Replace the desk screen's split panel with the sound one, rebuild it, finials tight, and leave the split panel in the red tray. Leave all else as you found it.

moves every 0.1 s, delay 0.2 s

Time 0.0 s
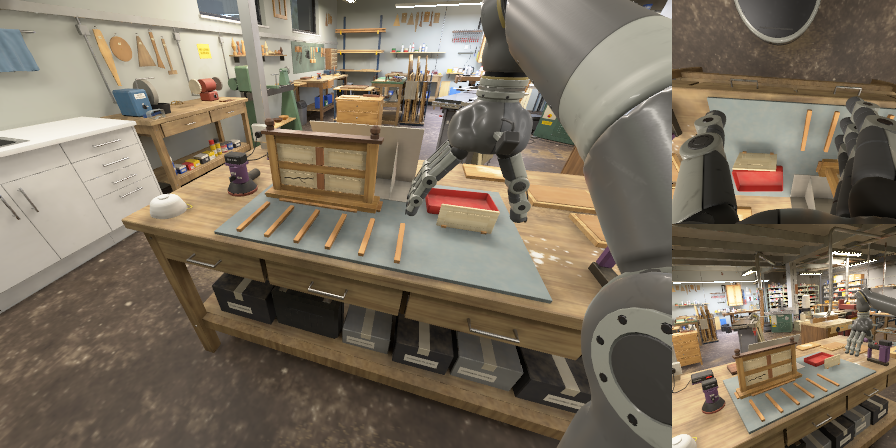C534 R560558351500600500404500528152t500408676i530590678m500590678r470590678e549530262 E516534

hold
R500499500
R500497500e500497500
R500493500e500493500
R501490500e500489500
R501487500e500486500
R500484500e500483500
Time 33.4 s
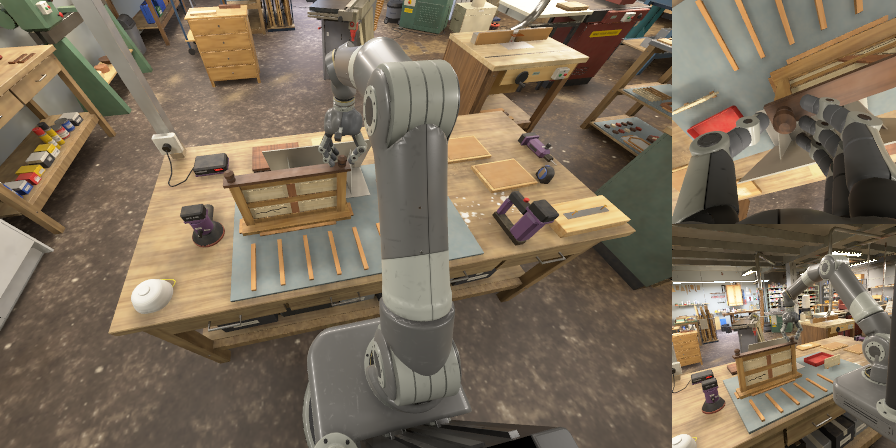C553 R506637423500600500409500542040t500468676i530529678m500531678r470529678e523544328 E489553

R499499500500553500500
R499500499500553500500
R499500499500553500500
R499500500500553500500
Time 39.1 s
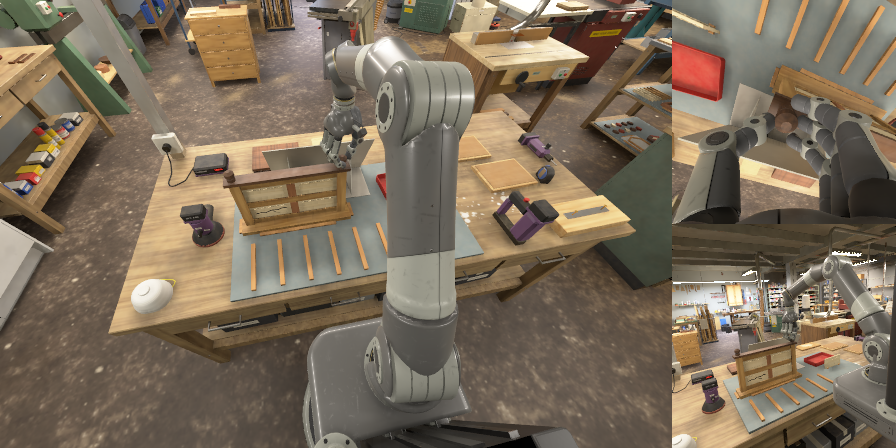C553 R506637423500600500420501440027t500477676i530518677m500527679r470515676e528544330 E489553

R499500499499470500500t500505498m500492498
R500500499500490500500i500501500r500501500
R500500499
Rt500506498
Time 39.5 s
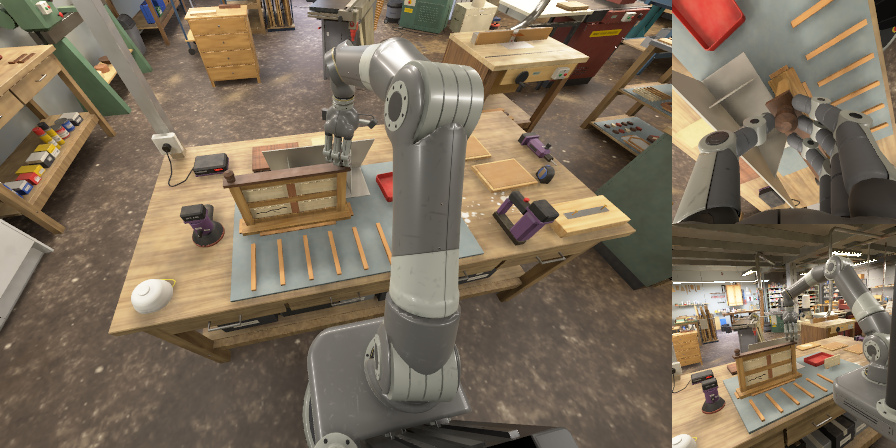C553 R506637423500600500464500407027t500476676i530519677m500527679r470516677e532545331 E489553

R501500500t500506498m500494498
Rt500502500m500498500
R500500499t500499500m500501500
Rt500498500i500502500m500502500r500502500
Rt500496500i500504500m500503500r500504500
Rt500496500i500505500m500505500r500505500
R500500500t500493500i500508501r500510501
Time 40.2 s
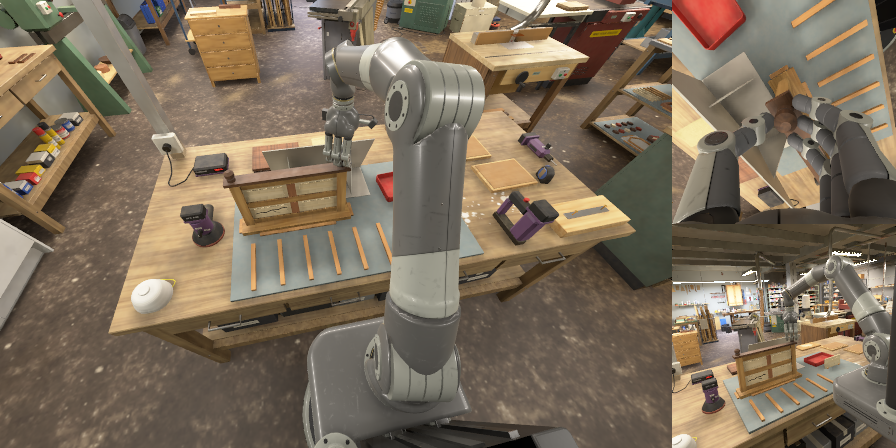C553 R506637423500600500464500407031t500474676i530520677m500528679r470518677e532545331 E489553

Rt500495500i500507501m500500499r500509501
Rr500508501
Ri500503500
R500500500500503500500
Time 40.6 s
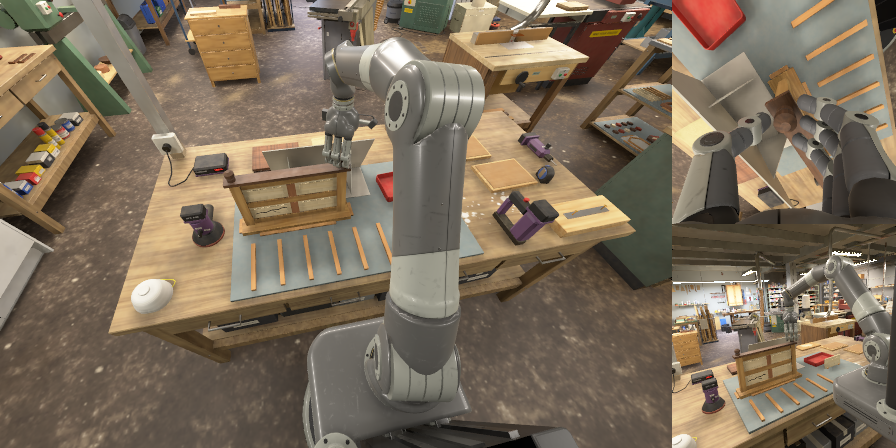C553 R506637423500600500464500407040t500469676i530527678m500532679r470526677e532545331 E489553

R500500500500521500500
R501500500500541500500
R500500499500551500500
R500500499500552500500
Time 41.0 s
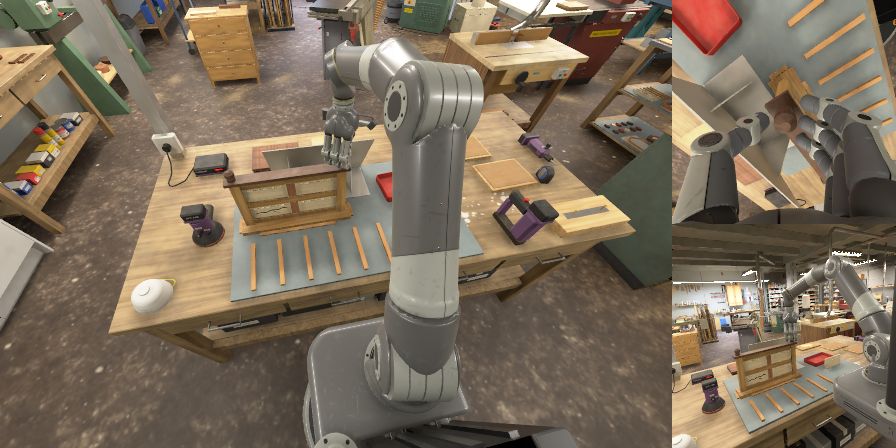C553 R506637423500600500444500417039t500468676i530530678m500531678r470530678e530544330 E489553

R500500499500552500500
R501500499500552500500
R500500499500552500500
R500499499500551500500
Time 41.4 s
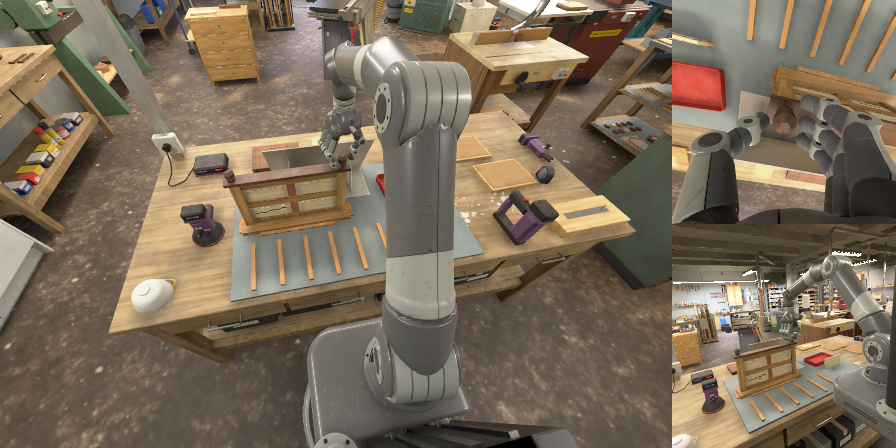C553 R506637423500600500404500472039t500468676i530530678m500531678r470530678e527544330 E489553

R500500499500551500500
R500500500500552500500
R499500500500552500500
R499500499500552500500
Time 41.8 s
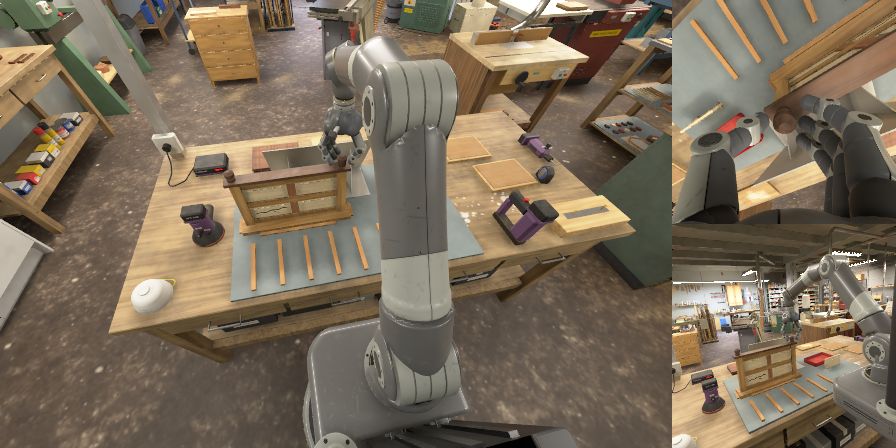C553 R506637423500600500413500548039t500468676i530530678m500531678r470530678e523543328 E489553

R499500499500552500500
R499500500500551500500
R500500500500551499500e484502498
R500500500500552499500
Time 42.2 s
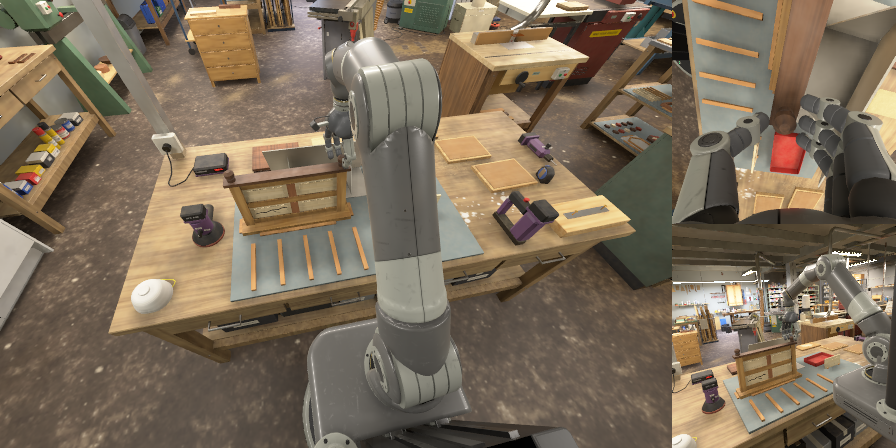C553 R506637422500600500483500599039t500468676i530530678m500531678r470530678e517544327 E489553

R498500500500552500500
R499500500500552500500
R500499501500552500500
R500500501501553500500
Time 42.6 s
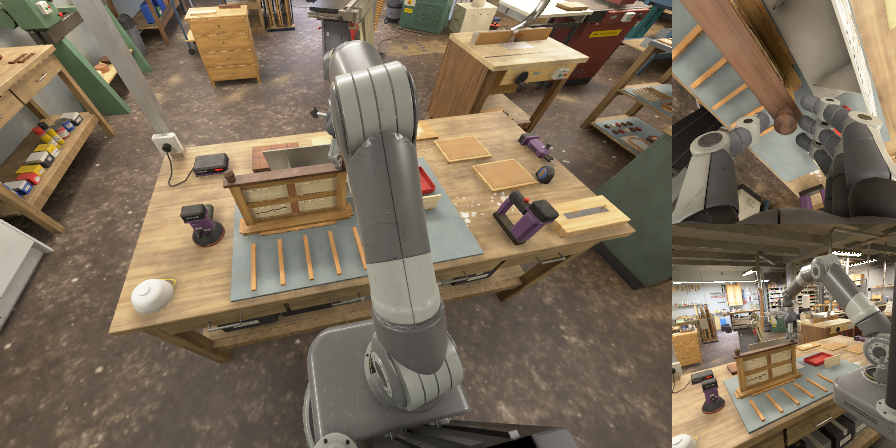C553 R506637423500600500558500581039t500468676i530530678m500531678r470530678e510545327 E489553

R500500501501553500500
R500500500500554500500
R500500501500554500500
R500500501500554500500
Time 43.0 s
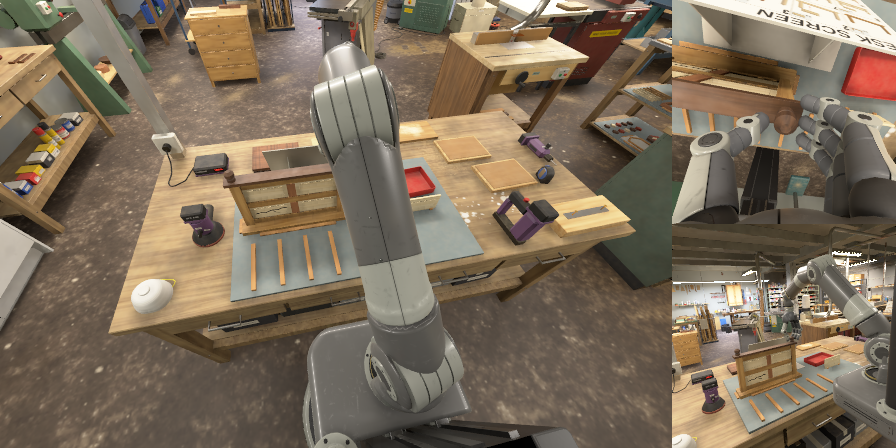C553 R505637423500600500599500514039t500468676i530530678m500531678r470530678e505547326 E489553

R500500500500554500500
R500500500500555500500
R501501501500555500500
R501500501500554500500
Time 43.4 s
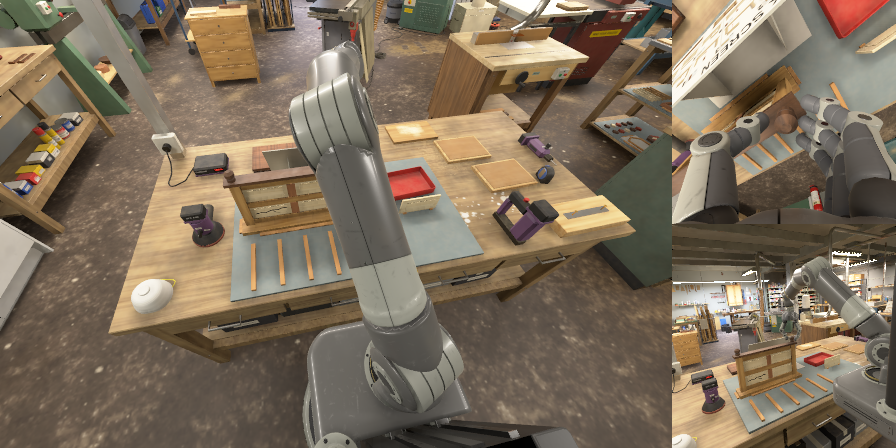C553 R505637423500600500577500436039t500468676i530530678m500531678r470530678e498550326 E489553

R501500500500549500500t500506499i500496500m500495500r500495500
R500500500500529500500m500490500
Rt500506500i500496500m500495500
Rt500505500i500496500m500501500r500495500
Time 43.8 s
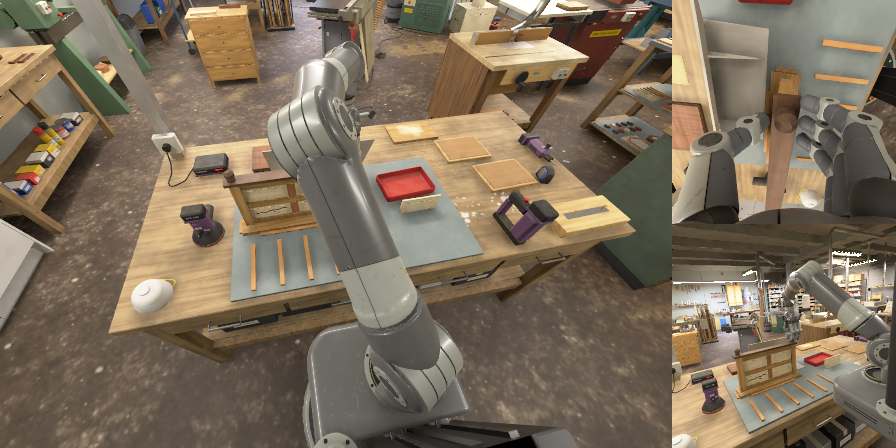C553 R506637423500600500512501401036t500470676i530528678m500529678r470528678e492553326 E489553

Rt500504500i500496500r500495500
Rt500504500i500496500
Rt500502499i500499500m500497499r500499500
Rt500507497i500498499m500493498r500498499
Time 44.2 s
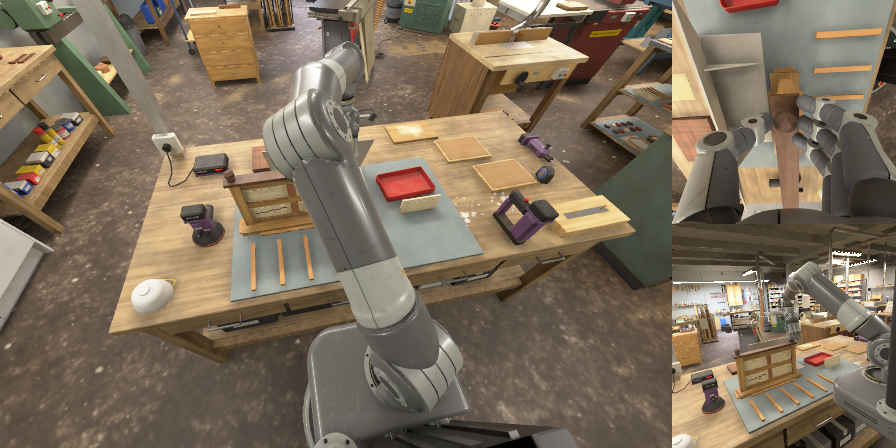C553 R506637423500600500510500400030t500475676i530524678m500528678r470523678e492553326 E489553

Rt500512495i500496498m500490498r500496498
Rt500514495i500495498m500490498r500495498
R501499499500495500500i500495499m500490498r500495499
R500499499500475500500
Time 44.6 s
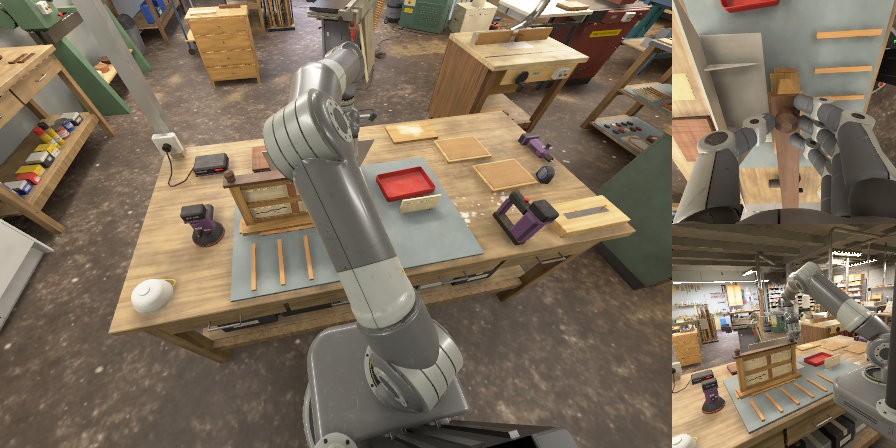C553 R506637423500600500510500401027t500478675i530519676m500528678r470518676e492554326 E489553

R500499499500455500500m500488497
R500499498500447500500r500498500
R501499498500445500500i500499500
R501499499500445500500
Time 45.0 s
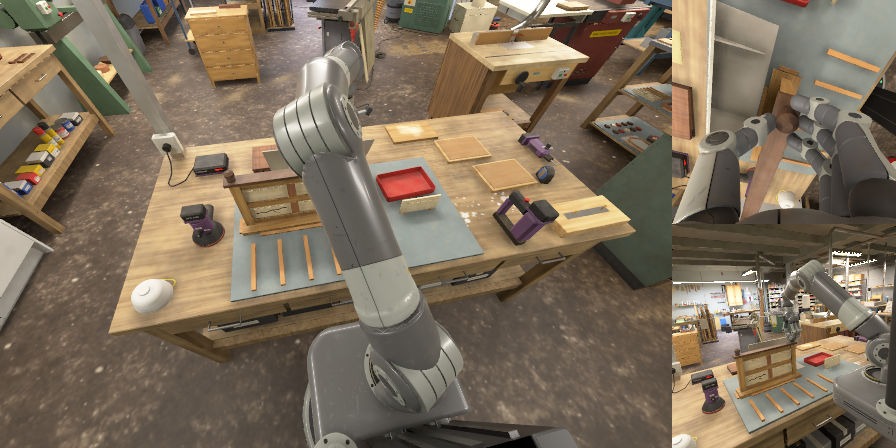C553 R505637423500600500553500415026t500478675i530516676m500528678r470515676e495552327 E489553

R501499499501444500500t500511496r500501500
R502499500501444500500t500510497i500501500m500489497
R502499500500445500500t500509497
R502499501500445500500r500501500
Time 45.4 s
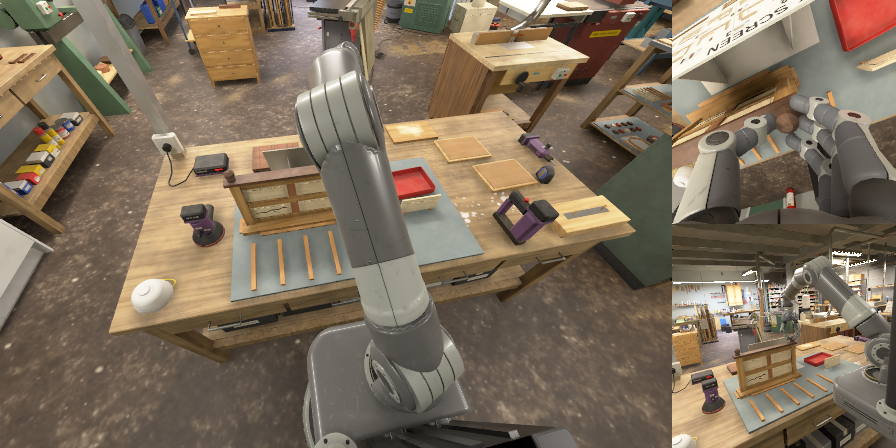C553 R505637423501600500600500492026t500478675i530516676m500528678r470515676e504547326 E489553

R502499501500445501500t500509497
R502499501500446501500r500501500
R501500501500446500500
R501500501500446500500
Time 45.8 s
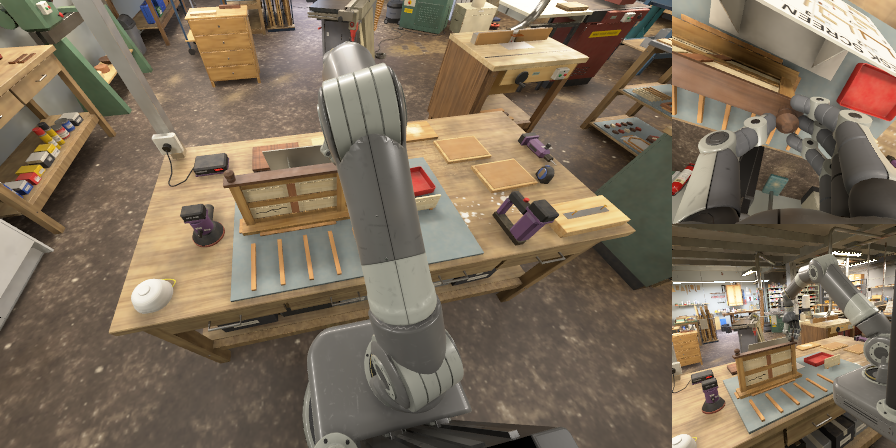C553 R505637422500600500580500560026t500478675i530517676m500528678r470515676e509545327 E489553

R501499501500447501500e510498501
R500500501500448501500
R500500501500447500500
R499499501500447500500
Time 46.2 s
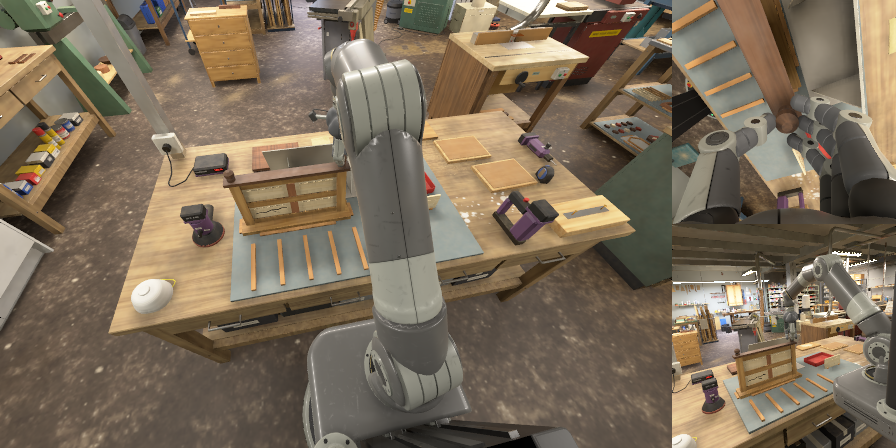C553 R506637422500600500513500599026t500478675i530517676m500528678r470516676e514544327 E489553

R499500502500447500500
R498500502500447501500
R498499502500447501500
R498499502500447500500
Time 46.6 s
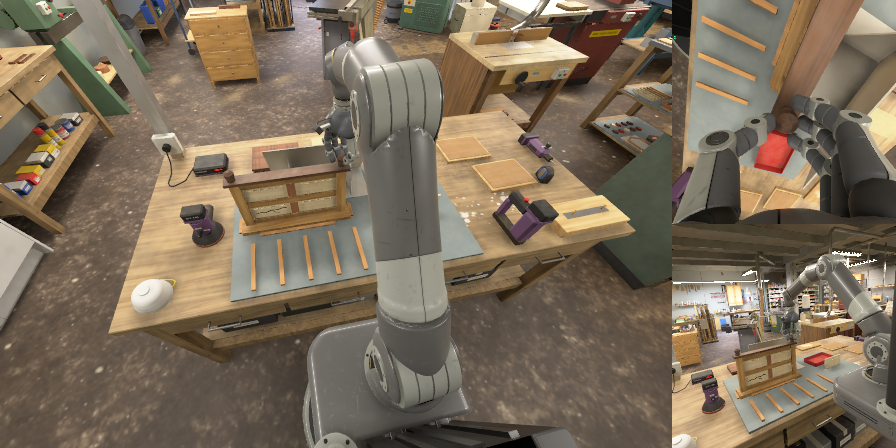C553 R507637422501600500438500579026t500478675i530517676m500528678r470516676e519543328 E489553

R497499501500447500500
R497500501500447500500
R497500501500447501500
R497499500500447501500
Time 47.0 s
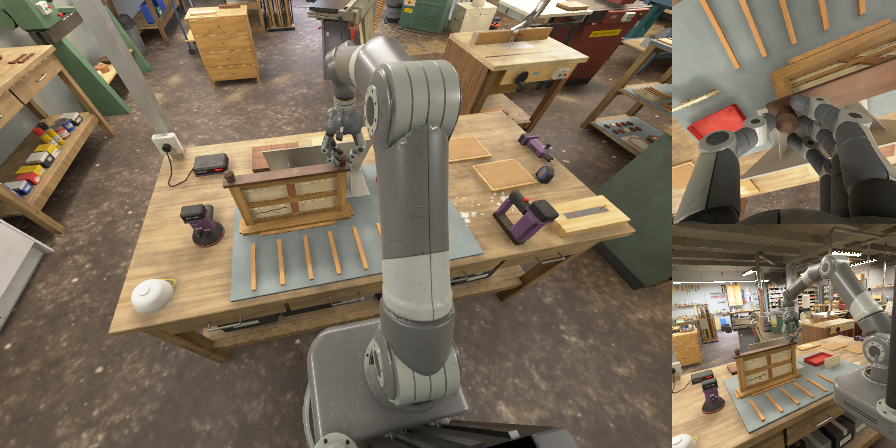C553 R507637423501600500400501501026t500478675i530517676m500528678r470516676e525544329 E489553

R497499500500447500500
R497500499500447500500
R498499499500447500500
R498499499500454500500
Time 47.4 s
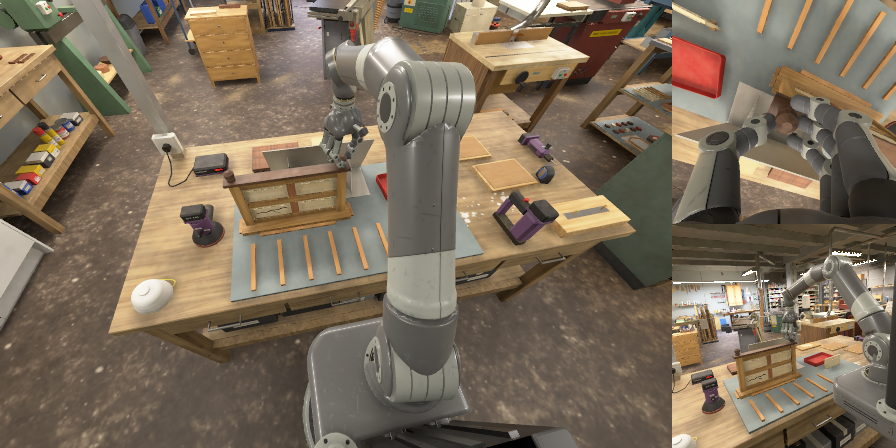C553 R506637423500600500422500437026t500478675i530517676m500528678r470516676e529544330 E489553

R498500499500474500500
R500499498
hold
hold
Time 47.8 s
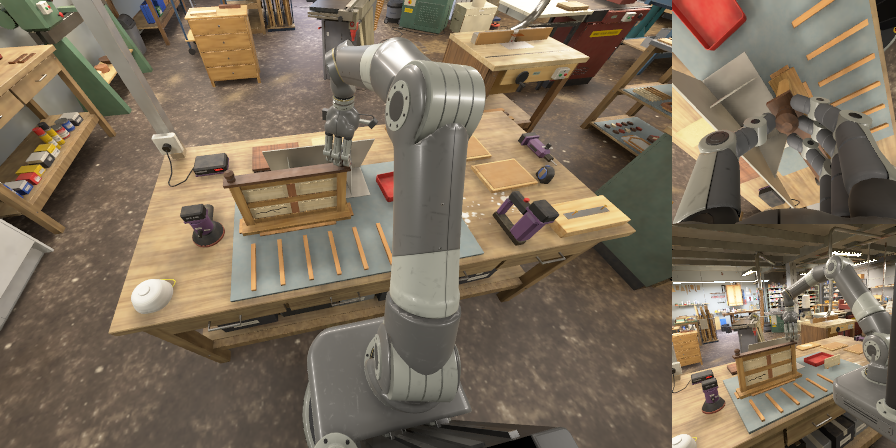C553 R506637424500600500465500407026t500478675i530517676m500528678r470516676e532545331 E489553

hold
R500500499t500506498m500493498
Rt500501500m500498500
Rt500499500i500501500m500501500r500501500
Rt500498500i500503500m500502500r500503500
Rt500497500i500504500m500504500r500504500
R499500499500499500500t500494500i500507501m500505500r500508501
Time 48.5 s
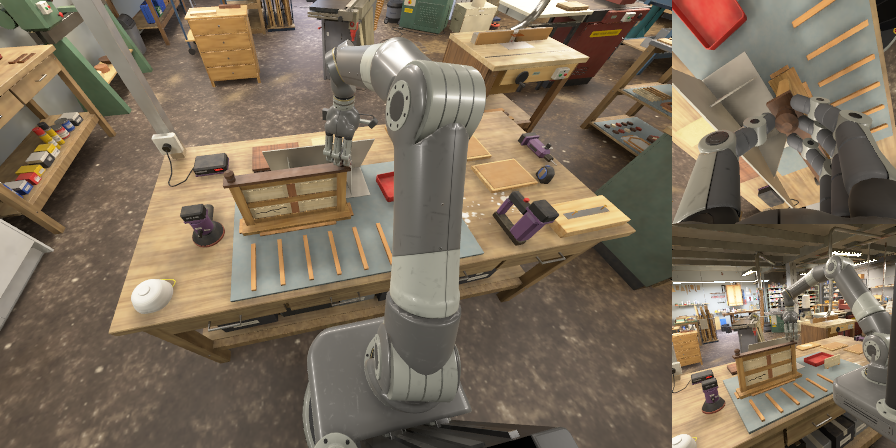C553 R506637424500600500464500407028t500477676i530517676m500528678r470516676e532545331 E489553

Rt500492500i500509501r500510501
Ri500508502m500500499
Rt500496500i500506501m500497500r500506501
Rm500497500
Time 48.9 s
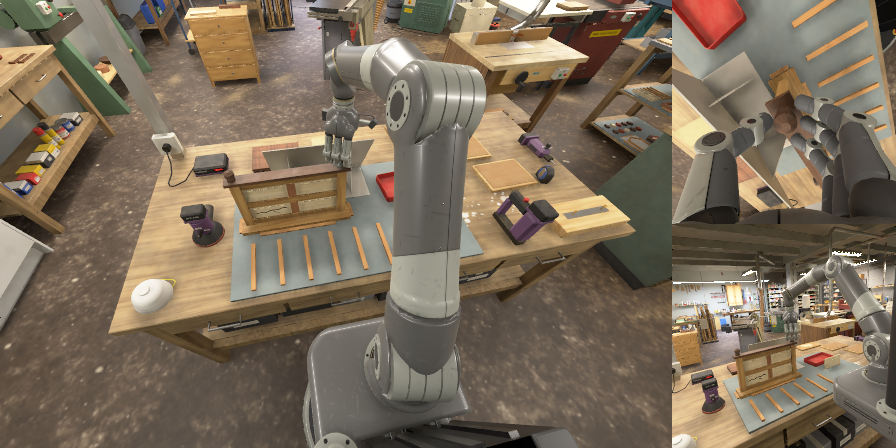C553 R506637423500600500465500406038t500471676i530523677m500533678r470523677e532545331 E489553

R500499500500507500500r500502501
R501499500500526500500i500501500
R501500500500544500500r500501500
R501500500500551500500r500501500
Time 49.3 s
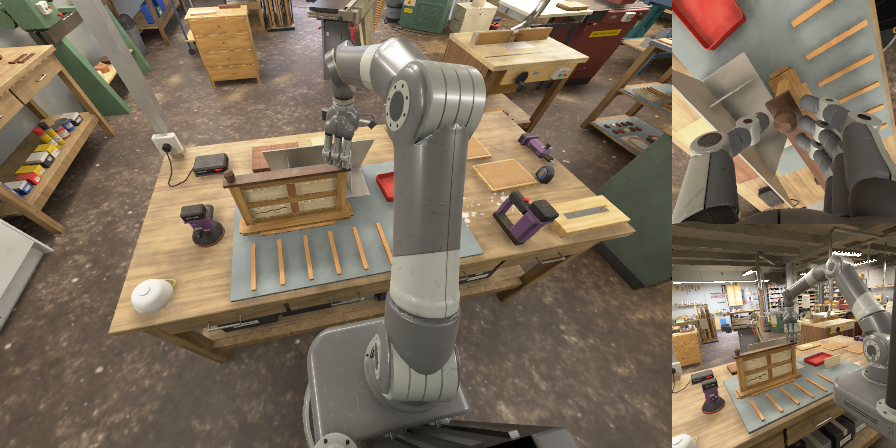C553 R506637423500600500461500408039t500468676i530529678m500531678r470529678e532545331 E489553

R501500499500552500500
R500500499500552500500
R500500499500552500500
R500500499500551500500
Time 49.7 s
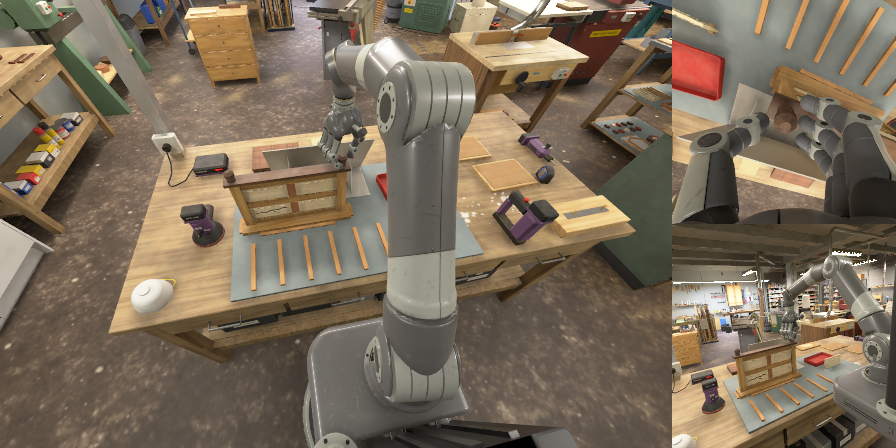C553 R506637423500600500406500466039t500468676i530529678m500530678r470530678e527544329 E489553

R500500499500551500500
R500500499500552500500
R500500499500552500500
R499500499500552500500
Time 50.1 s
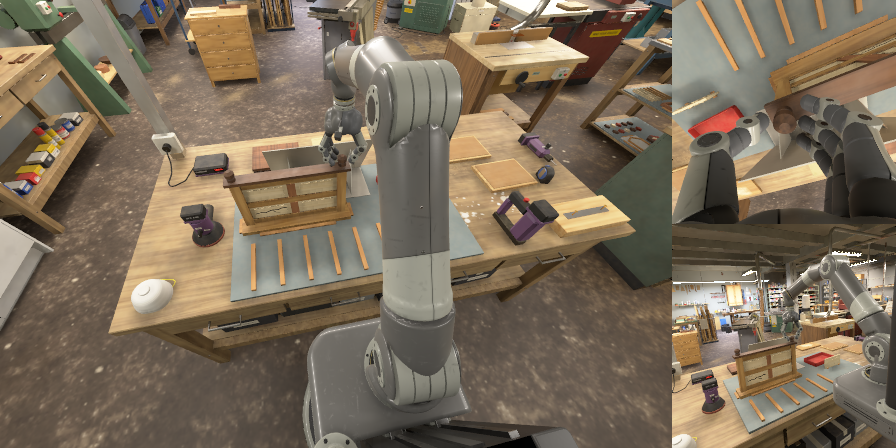C553 R506637423500600500406500533039t500468676i530529678m500530678r470530678e524543329 E489553

R499500499500552500500
R499500499500552500500e485501497
R499500500500551500500
R499500500500551500500
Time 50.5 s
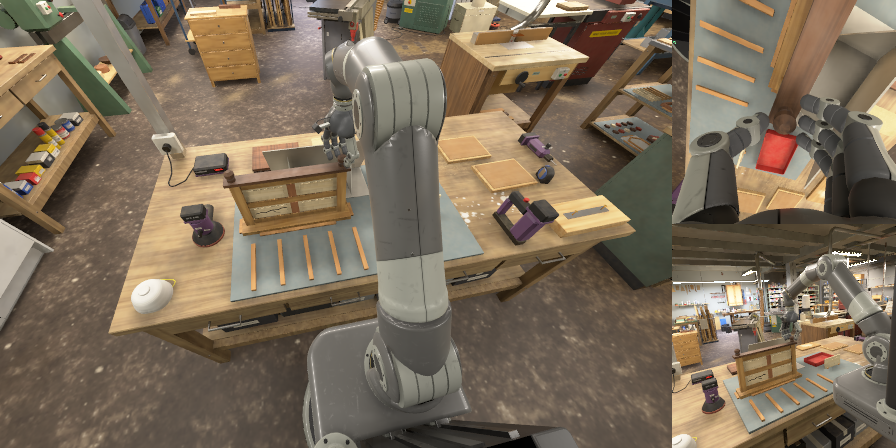C553 R506637422500600500467500594039t500468676i530529678m500530678r470530678e517544327 E489553

R499500500500552500500
R499500500500552500500
R499499500500552500500
R499499501500552500500
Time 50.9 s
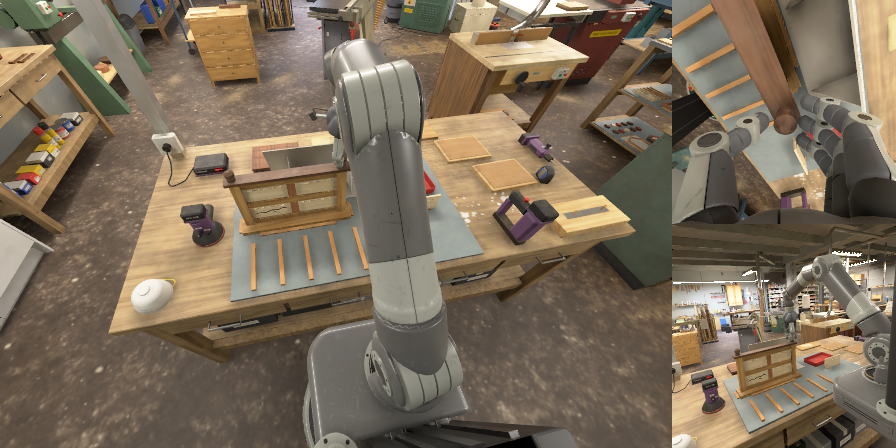C553 R506637422500600500535500594039t500468676i530529678m500530678r470530678e513544327 E489553

R500500501500553499500
R500501501500554499500
R499500501500554500500
R500499501500554500500
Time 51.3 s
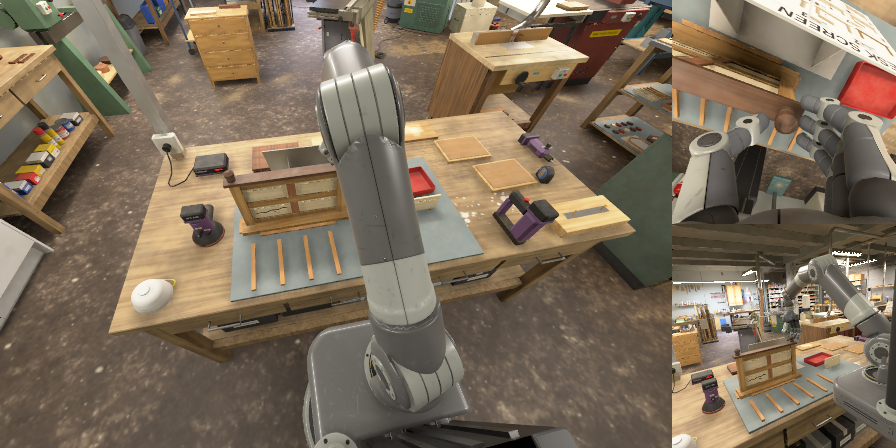C553 R505636423500600500595500530039t500468676i530529678m500530678r470530678e506546326 E489553

R501500501500554500500
R500501501500554500500
R500501501500555500500
R501500501500554499500
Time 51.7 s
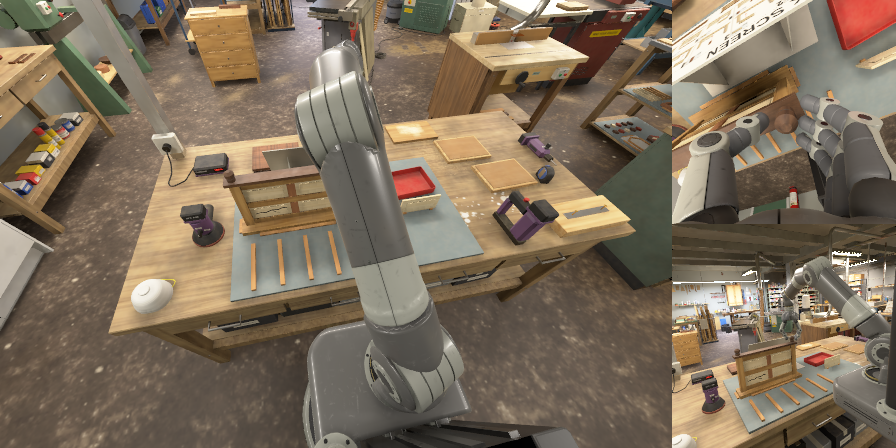C553 R505636423500600500592500460039t500468676i530529678m500530678r470530678e501548326 E489553

R502500500500554499500
R501500500500546500500t500505500i500496500m500495500r500495500
R500500500500524500500
R501500500500506500500m500495500
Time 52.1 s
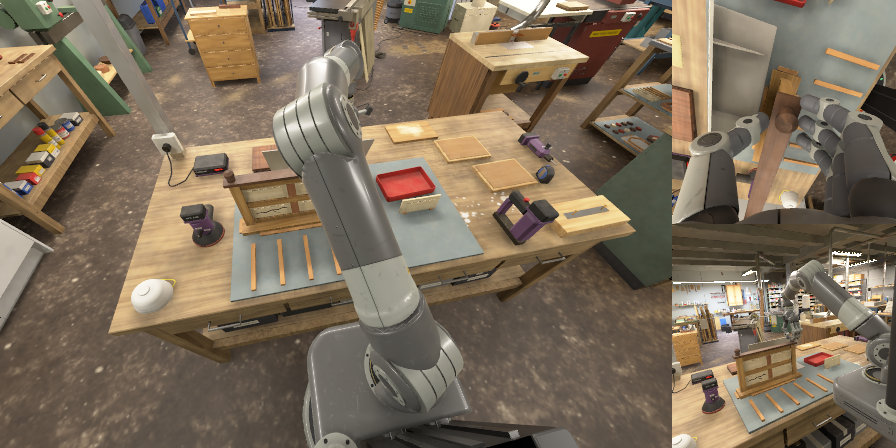C553 R506636423500600500532500405039t500468676i530529678m500530678r470530678e494552327 E489553

Rt500505500i500496500m500500499r500495500
Rt500505500i500496500r500495500
Rt500505500
Rt500501500i500501500m500499500r500499500
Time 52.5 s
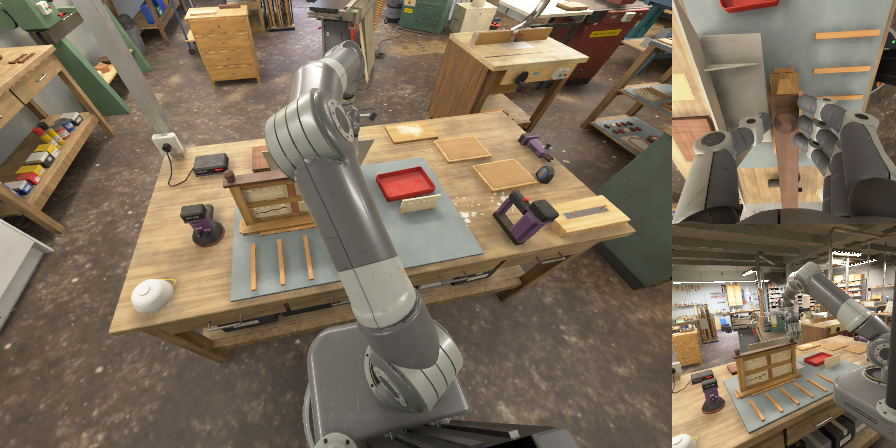C553 R506636423500600500510500401032t500473676i530525678m500528679r470525678e492553327 E489553

Rt500505498i500499499m500495499r500498499
Rt500511496i500496499m500492498r500496498
Rt500514495i500494499m500491498r500494498
R500499500500492500500i500495499m500491498
R499499499500470500500t500513495i500495499m500489498r500496499
